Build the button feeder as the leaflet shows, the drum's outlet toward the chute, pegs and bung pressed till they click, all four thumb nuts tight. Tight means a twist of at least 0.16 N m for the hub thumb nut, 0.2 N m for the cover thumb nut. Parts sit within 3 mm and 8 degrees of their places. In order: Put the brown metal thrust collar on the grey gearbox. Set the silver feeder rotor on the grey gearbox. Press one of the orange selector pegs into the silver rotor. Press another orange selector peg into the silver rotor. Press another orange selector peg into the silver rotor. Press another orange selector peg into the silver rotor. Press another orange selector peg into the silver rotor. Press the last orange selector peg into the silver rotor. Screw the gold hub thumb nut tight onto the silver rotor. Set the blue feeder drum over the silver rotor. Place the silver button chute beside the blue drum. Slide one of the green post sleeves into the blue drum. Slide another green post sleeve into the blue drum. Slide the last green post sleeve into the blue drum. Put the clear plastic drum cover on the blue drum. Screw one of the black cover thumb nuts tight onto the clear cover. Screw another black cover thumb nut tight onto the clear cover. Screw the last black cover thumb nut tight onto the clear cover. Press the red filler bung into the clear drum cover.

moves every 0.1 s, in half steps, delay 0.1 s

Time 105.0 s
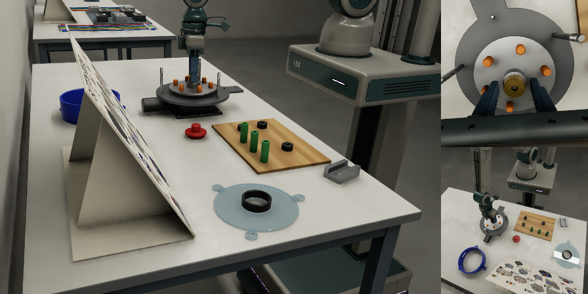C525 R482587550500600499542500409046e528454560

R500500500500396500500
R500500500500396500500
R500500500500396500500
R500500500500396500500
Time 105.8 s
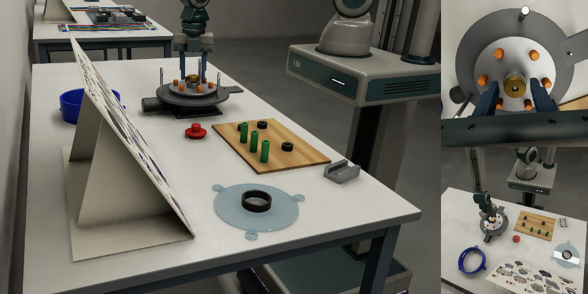C525 R482587550500600500600500505032e526456573

R500500500500512500468
R500500500500550500500
R500500500500588500500
R500500500500606500500
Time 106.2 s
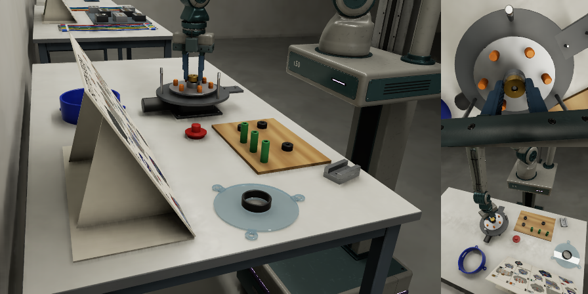C525 R482587550500600500595500470030e527455569

R500500500500610500500
R498500499500610500500
R498500499502610501500
R498500499502610501500
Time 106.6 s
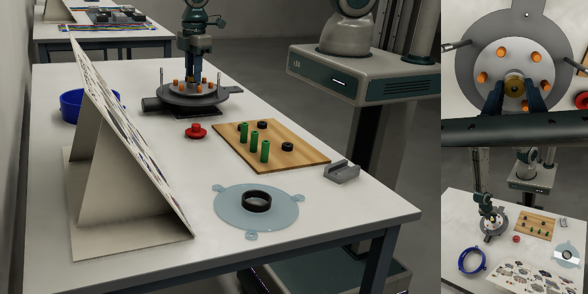C525 R482587550500600500532500405030e528454560

R498500499500610500500
R499500502500610500500
R500500500502610501500
R500500500502608501500
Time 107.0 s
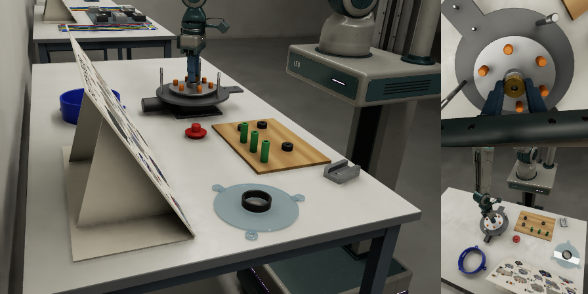C525 R482587550500600500461500408030e529454551

R500498500500608500500
R500498500502610501500
R500498500502610501500e504506463
R500498500502610501500
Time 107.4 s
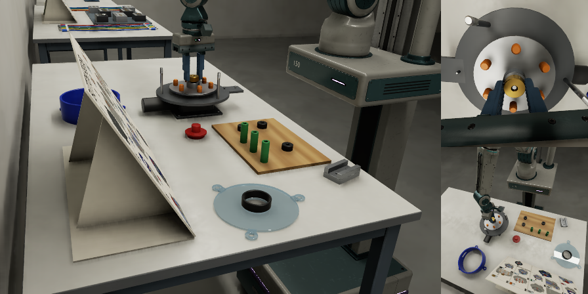C525 R482587550500600500406500467030e530455543

R500498500500608500500
R500498500500608500500
R500498500502610501500
R500498500502610501500
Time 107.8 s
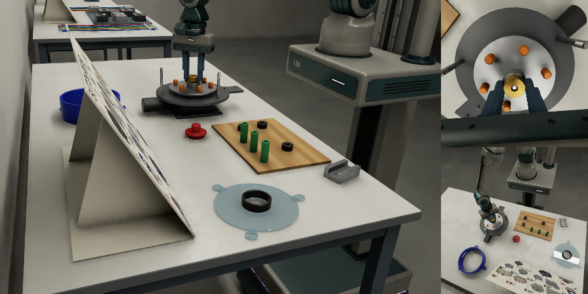C525 R482587550500600499412500547030e531458534

R500498500502610501500
R500498500502610501500
R500498500502610501500
R500498500501608503500
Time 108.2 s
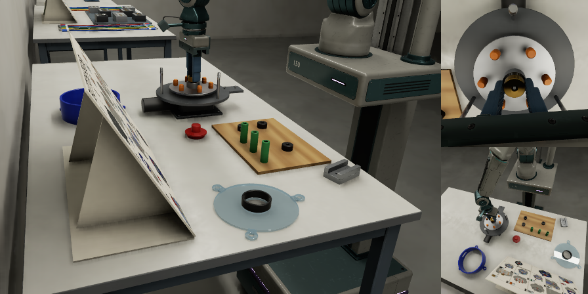C525 R482587550501600499476501597030e532462524

R498498499501600503500
R498498499502564501500
hold
hold
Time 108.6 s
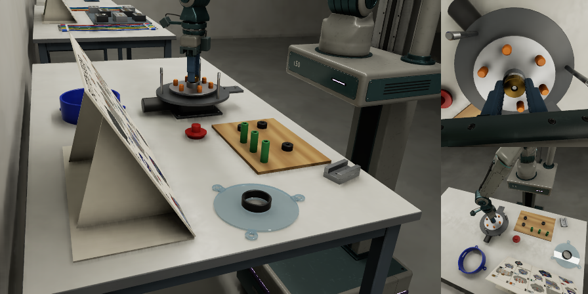C525 R482587550500600499525501597030e533465518

hold
R500500500500500500500
hold
hold
hold
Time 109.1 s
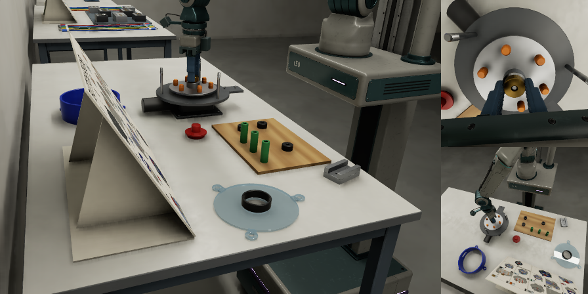C525 R482587550500600499525501597030e533465518

R500500500500500500500
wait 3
R500498500500496500516
R500498500502486501500
R500498500502450501500
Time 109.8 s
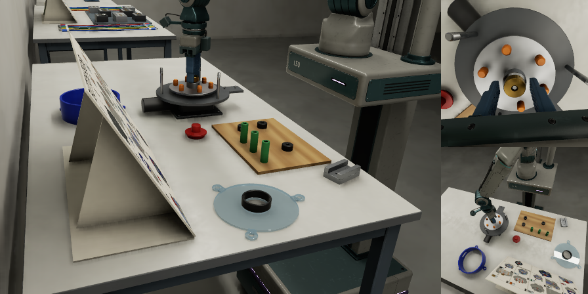C525 R482587550500600500521500598046e533465518

R500500500500412500500
R499500502499396497500
R499500502499392497500
R500500500500392500500
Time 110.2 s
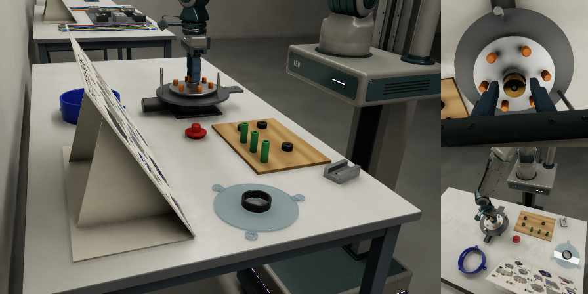C525 R482587550501600500450500587046e532461526

R500500500500392500500
R502500501498392499500
R500500500498392499500
R500500500500392500500
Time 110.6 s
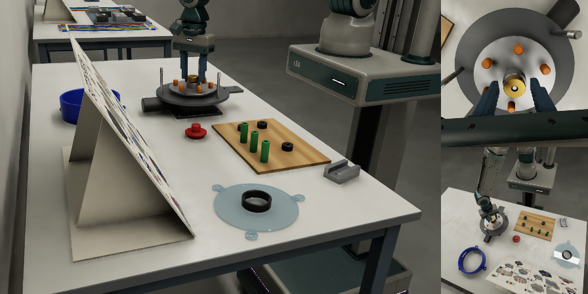C525 R482587550500600500403500523046e531457536

R500498500500392500500
R500500500499392497500
R500500500499392497500
R500500500500392500500
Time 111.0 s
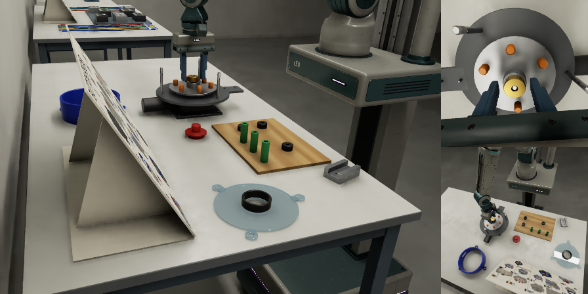C525 R482587550500600500417500444046e529455545

R500500500500392500500
R500500500498394499500
R499500502498394499500
R500500500500392500500
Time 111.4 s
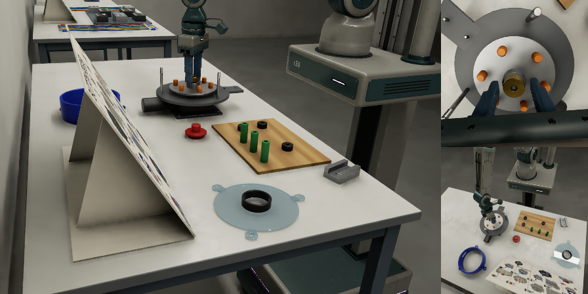C525 R482587550500600500484500401046e528454554

R500500500500392500500
R500500500500392500500
R500500500500392500500
R500500500498392499500
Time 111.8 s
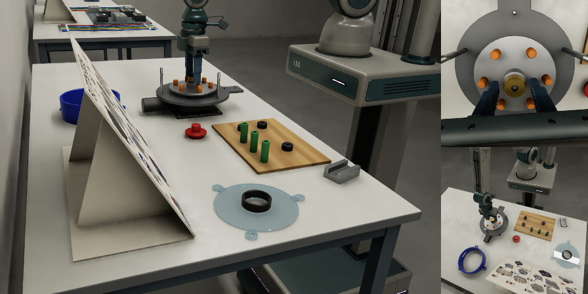C525 R482587550500600500561500421046e527454562

R500500500498392499500
R500500500500394500500
R502500501500400500500
R500500500500436500500
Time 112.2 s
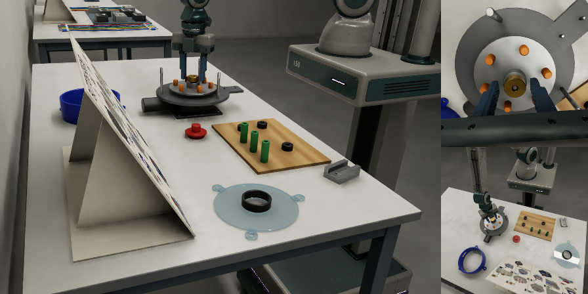C525 R482587550500600500599500489046e526456571

R500500500500476500460
R501500498500496500460
R501500498500510500460
R500500500500550500490
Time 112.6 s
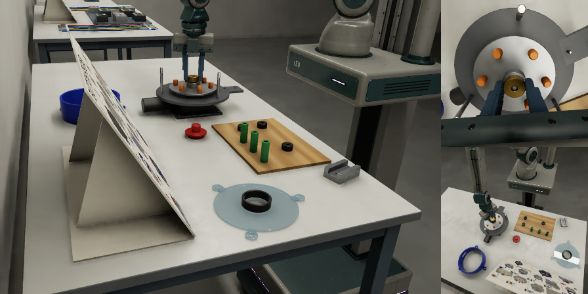C525 R482587550500600500600500497031e526456572

R500500500500590500490
R500500500500608500490
R500500500500610500500
R500500500502610501500
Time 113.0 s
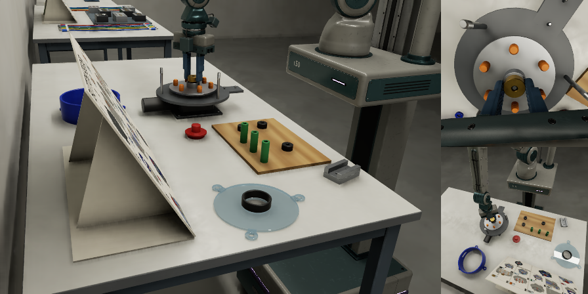C525 R482587550500600499572500430031e527455564

R500500500502610501500
R500500500500610500500
R500500500500608500500
R500500500502608501500
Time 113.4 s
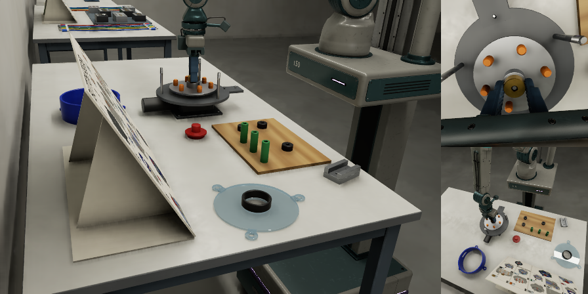C525 R482587550500600499497499400031e528454555

R500500500502610501500
R500500500500610500500
R500500500500610500500
R500500500502608501500
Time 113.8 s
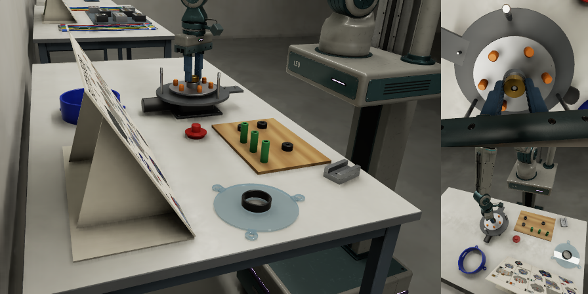C525 R482587550500600499424499435031e529455546

R500500500502608501500
R500500500500610500500
R500498500500610500500
R500498500500610500500e505510461
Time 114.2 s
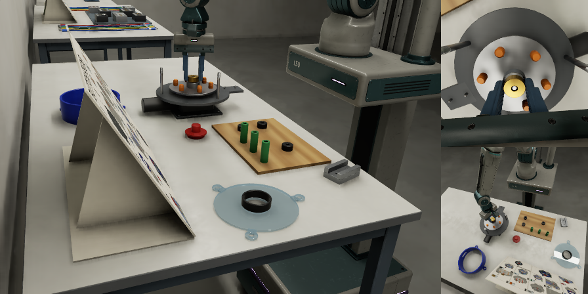C525 R482587550500600500401500513031e531457536

R500498500500610500500
R500498500502608501500
R500498500502608501500
R500498500500610500500
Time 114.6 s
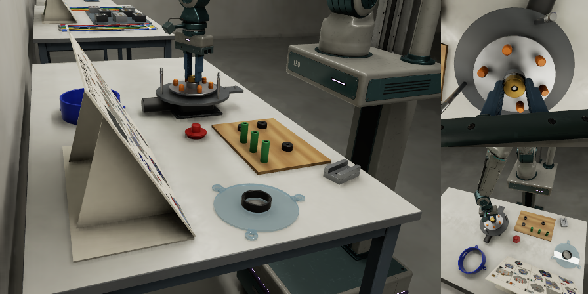C525 R482588550500600500442500582031e532460527

R500498500502610501500
R500498500502610501500
R500498500502602501500
R500498500502564501500
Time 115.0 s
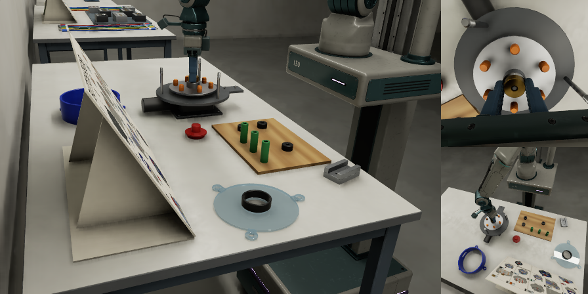C525 R482588550500600499519501598031e533465518

hold
hold
hold
R500498500502498501515
R500498500502488501500
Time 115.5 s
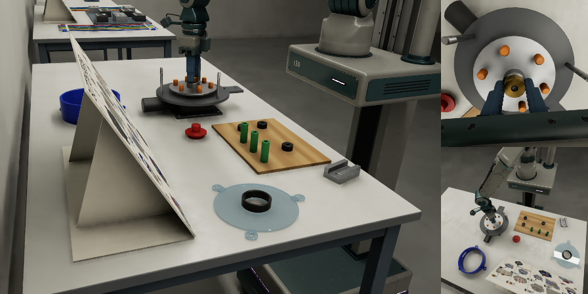C525 R482588550500600499529500596031e533466517

R500498500500450500500
R499500502500412500500
R499500502500394500500
R502500501501392498500
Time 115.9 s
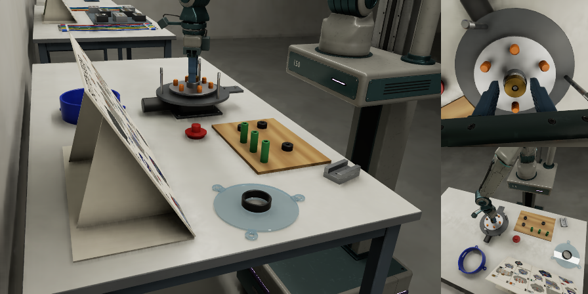C525 R482587550500600500484500599046e532462523

R500500500501392498500
R500500500498390499500
R500500500498390499500
R500500500498392499500
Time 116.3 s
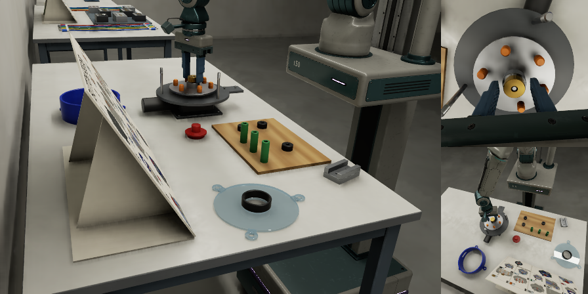C525 R482588550500600500416500554046e531458532

R500500500500392500500
R500500500500392500500
R500500500501392498500
R500500500501392498500
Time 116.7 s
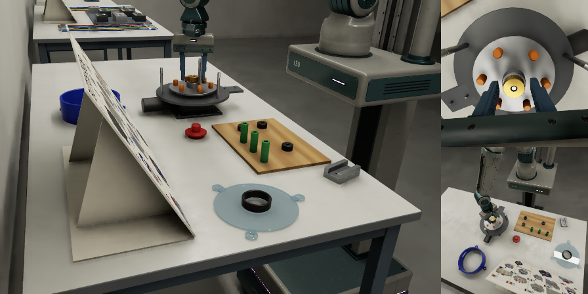C525 R482588550500600500403500476046e530456541

R500500500498392499500
R502498501498392499500
R500498500500392500500
R500500500500392500500
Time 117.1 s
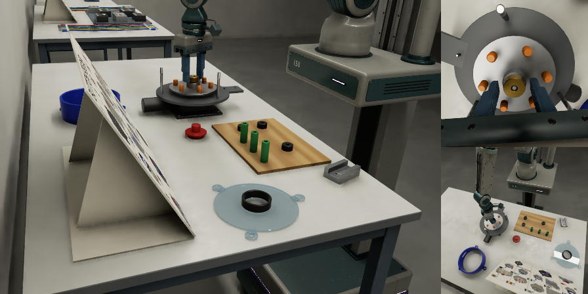C525 R482587550500600500452500412046e529454550

R500502500500390500500
R499500502499390497500
R500500500499392497500
R500500500500392500500
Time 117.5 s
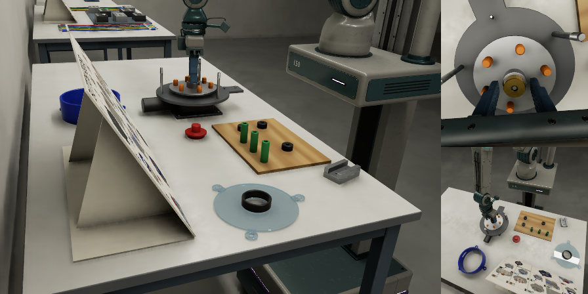C525 R482587550500600500533500405046e527455559

R502500501500392500500
R500500500500392500500
R500500500498392499500
R500500500498400499500
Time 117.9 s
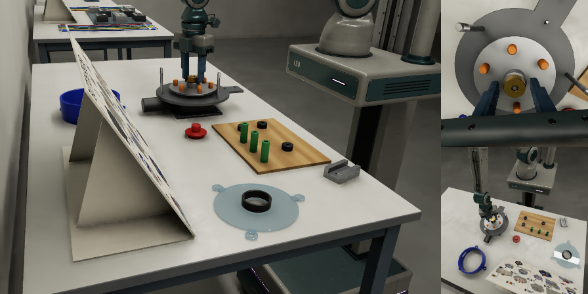C525 R482587550500600500592500460046e526455568

R500500500499436502500
R500500500500474500460
R501500498500496500460
R500500500500512500469
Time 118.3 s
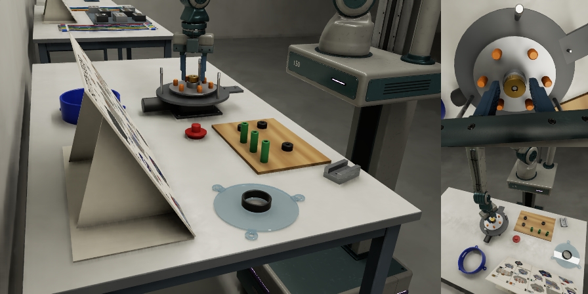C525 R482587550500600500600500499030e526456571

R500500500500550500500
R500500500500586500500
R500500500500602500500
R500500500502606501500
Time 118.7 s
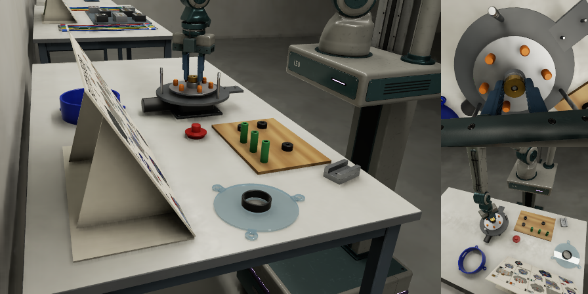C525 R482587550500600500590500456030e527455565

R500500500502606501500
R500500500500604500500
R500500500500604500500
R500500500502604501500
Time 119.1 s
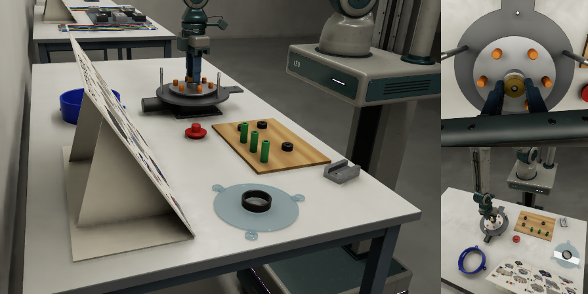C525 R482588550500600500531500405030e528454557

R500500500502606501500
R500500500500606500500
R500500500502604501500
R500500500502604501500e504504465
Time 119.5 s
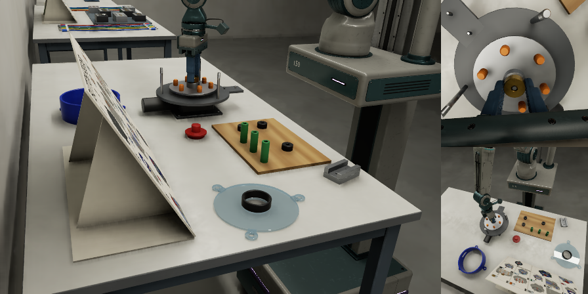C525 R482588550500600499453499412030e529455548

R500500500500606500500
R500500500500606500500
R500500500502604501500
R500500500502604501500
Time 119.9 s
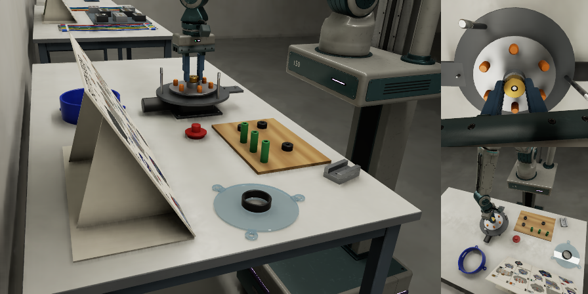C525 R482588550500600500404500472030e530456540

R500498500500604500500
R500498500500604500500
R500498500502606501500
R500498500502606501500
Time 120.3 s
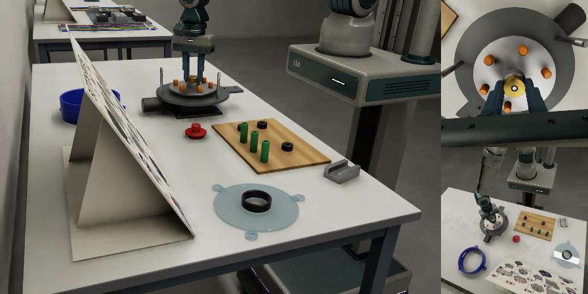C525 R482588550500600499413500549030e531459531

R500498500502604501500
R500498500502600501500
R500498500502584501500
R500498500502564501500
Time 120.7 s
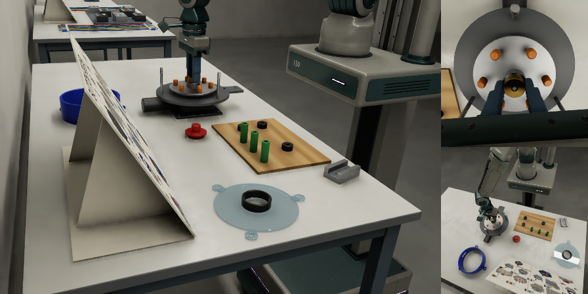C525 R482588550501600500471501596030e532463522

R500498500501554503500
R500498500501552503500
R500498500502552501500
R500498500502548501500
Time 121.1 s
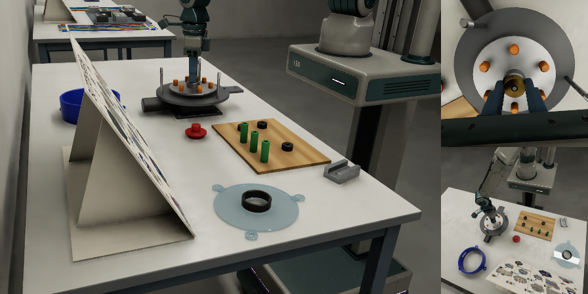C525 R482588550500600499513501599030e533465518

R500498500502530501500
R500498500500512500500
hold
hold
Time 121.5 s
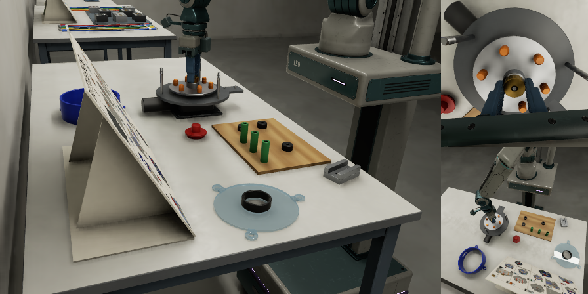C525 R482588550500600500530500595030e533466516

R500498500500500500511
hold
R500498500
hold
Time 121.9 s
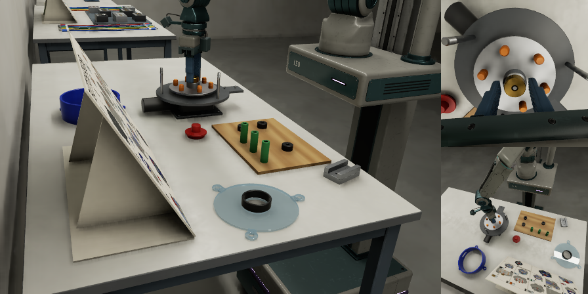C525 R482588549500600500530500595041e533466516

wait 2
R499478502
R496456501500494500500
R482442498500474500500
R467440497500452500500
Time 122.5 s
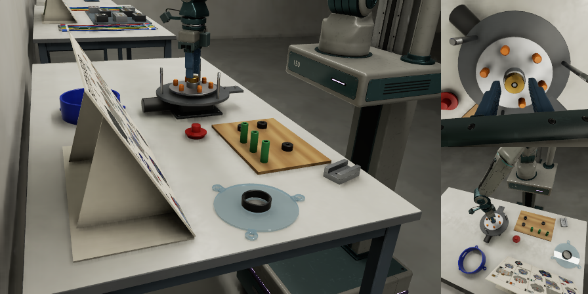C525 R481581550500600500526501596041e537462517

R456452497501438498500
R451466500501432498481
R446476498500424500500
R441482499500418500500
